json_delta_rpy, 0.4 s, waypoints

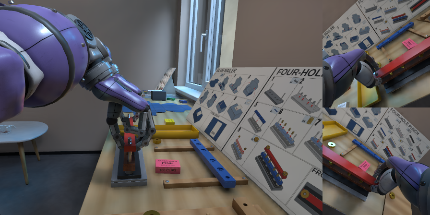R 459 -114 93, 0 0 -100, 100 -1 0, 19, tips 15 31 124, 24 65 125, 6 65 125, -10 40 64. L 462 111 93, 0 0 -100, -100 2 0, 19, tips 15 -30 124, 23 -64 125, 6 -64 125, -10 -41 64. Base. Camera 448 -521 247, 18 97 -19, 98 -18 4

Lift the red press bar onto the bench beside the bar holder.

{"right": {"position": {"x": -0.1, "y": 0.2, "z": 3.0}, "grip": 0.03, "thumb": {"thumb_x": 3.0, "thumb_y": 26.0, "thumb_z": -10.0}, "index": {"index_x": -2.0, "index_y": -14.0, "index_z": -5.0}, "middle": {"middle_x": -1.0, "middle_y": -14.0, "middle_z": -6.0}, "ring": {"ring_x": 0.0, "ring_y": 0.0, "ring_z": -4.7}}, "left": {"position": {"x": -0.1, "y": -0.2, "z": 4.1}, "rotation": {"roll": 0.0, "pitch": -0.1, "yaw": 0.0}, "grip": 0.04, "thumb": {"thumb_x": 3.0, "thumb_y": -25.0, "thumb_z": -9.0}, "index": {"index_x": -2.0, "index_y": 14.0, "index_z": -4.0}, "middle": {"middle_x": -1.0, "middle_y": 13.0, "middle_z": -5.0}, "ring": {"ring_x": 0.0, "ring_y": 0.0, "ring_z": -4.7}}, "base": {"forward": -0.1, "left": 0.0, "turn_left": 0.0}}
